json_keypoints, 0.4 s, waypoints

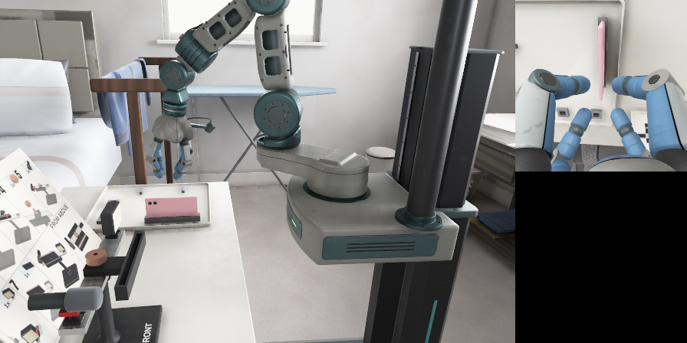R 474 -188 169, 15 -6 -99, 67 74 5, 45, tips 0 -32 158, 31 0 157, 0 32 158, -31 0 158. Base. Camera 324 803 533, -9 -93 -35, -100 9 2
{"arm": {"points": [456.3, -180.3, 287.8, 452.9, -211.9, 167.6, 496.0, -163.7, 171.2], "thumb": [0.0, -31.9, 157.9], "index": [31.1, 0.0, 157.4], "middle": [0.0, 31.9, 157.9], "ring": [-31.1, 0.0, 157.8]}, "base": [0.0, 0.0, 0.000]}

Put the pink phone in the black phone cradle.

{"arm": {"points": [471.7, -195.3, 230.0, 451.3, -219.3, 109.8, 494.5, -171.4, 110.2], "index": [30.7, 0.0, 157.5], "middle": [0.0, 31.8, 157.9], "ring": [-30.9, 0.0, 157.8]}, "base": [0.1, 0.0, 0.000]}
